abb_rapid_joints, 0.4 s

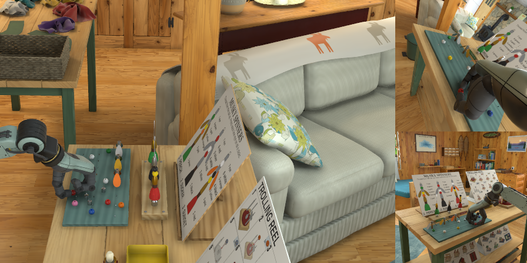R joints 23 2 103 22 -76 -37, 555 -102 889, -1 0 -100, 97 25 0, 3, tips 22 38 129, 24 69 132, 8 52 89, -13 48 79. Torso joints 755. Camera 199 -1578 1865, 39 80 -45, 91 -42 5
MoveAbsJ [22.9,2.3,103.2,22.2,-76.0,-37.0], vmax, fine, tool0;
g_MoveTo 3.0;
Set_thumb [21.8,38.4,129.1];
Set_index [24.2,68.9,131.6];
Set_middle [8.2,52.2,89.2];
Set_ring [-13.3,48.4,79.5];
Set_torso [755.3];

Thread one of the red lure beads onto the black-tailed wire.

MoveAbsJ [22.9,2.5,104.3,21.9,-77.2,-36.2], vmax, fine, tool0;
g_MoveTo 0.0;
Set_thumb [22.8,40.5,127.7];
Set_index [25.5,65.2,129.6];
Set_middle [8.2,52.3,84.0];
Set_ring [-13.2,48.5,74.8];
